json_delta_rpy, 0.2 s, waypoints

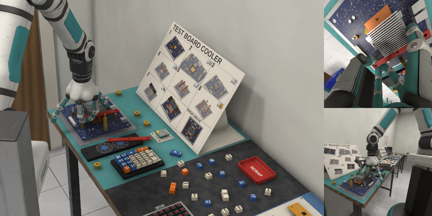R 511 -142 53, 0 0 -100, -85 -53 0, 11, tips 0 -14 146, 95 -31 142, 6 12 145, -7 12 145, -95 -31 143. Base. Camera -953 -409 1085, 83 1 -56, 3 -100 4

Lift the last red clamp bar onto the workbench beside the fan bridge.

{"arm": {"position": {"x": -15.8, "y": -2.9, "z": 64.4}, "rotation": {"roll": 0.0, "pitch": 0.1, "yaw": 0.0}, "grip": 0.01, "thumb": {"thumb_x": 0.0, "thumb_y": 21.8, "thumb_z": -15.0}, "index": {"index_x": -5.3, "index_y": 1.5, "index_z": 3.0}, "middle": {"middle_x": -6.0, "middle_y": -19.0, "middle_z": -11.0}, "ring": {"ring_x": 7.0, "ring_y": -17.8, "ring_z": -11.2}, "little": {"little_x": 2.1, "little_y": 0.7, "little_z": 1.5}}, "base": {"forward": 0.1, "left": -0.5, "turn_left": 0.0}}
